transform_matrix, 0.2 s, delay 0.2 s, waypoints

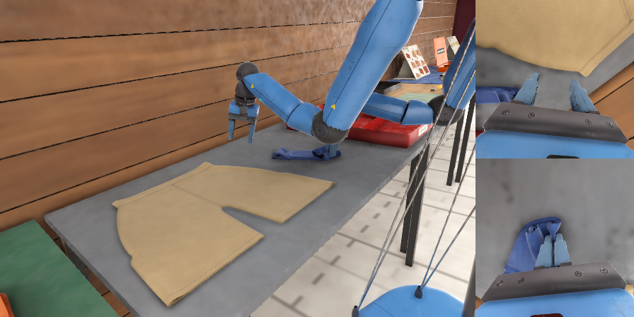R 456 10 26, 12 0 -99, -99 2 -12, 8. L 572 332 133, 23 7 -97, 68 70 21, 60. Base. Camera -341 856 458, 82 -45 -36, -51 -86 -8
right matrix: -0.016 -0.992 0.124 0.456 -1.000 0.016 -0.005 0.010 0.003 -0.124 -0.992 0.026; gripper: 0.008
left matrix: -0.696 0.679 0.234 0.572 0.708 0.703 0.066 0.332 -0.120 0.212 -0.970 0.133; gripper: 0.060
base: 0.000 0.000 0.000

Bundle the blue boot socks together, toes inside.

right matrix: 0.202 -0.974 0.100 0.485 -0.979 -0.201 0.022 0.018 -0.001 -0.102 -0.995 0.071; gripper: 0.003
left matrix: -0.696 0.679 0.234 0.573 0.708 0.703 0.067 0.332 -0.119 0.212 -0.970 0.133
